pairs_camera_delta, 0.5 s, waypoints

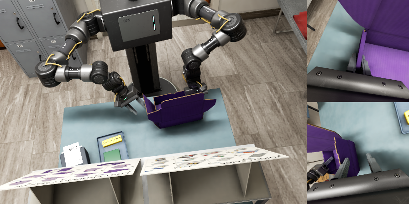R -67 36 1398, 61 64 48, -79 47 38, 52. L 239 26 1464, 24 87 43, -97 26 1, 12. Base. Camera 1279, -8 -55 -83

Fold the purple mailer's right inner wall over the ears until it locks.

R: position x=+36 y=-14 z=-9 rotation rx=-2.3 ry=-8.5 rz=+5.9 grip=+13 | L: position x=+2 y=+3 z=+4 rotation rx=-0.8 ry=+1.5 rz=-1.6 grip=-4 | base forward=+0 left=+0 turn_left=+0.0
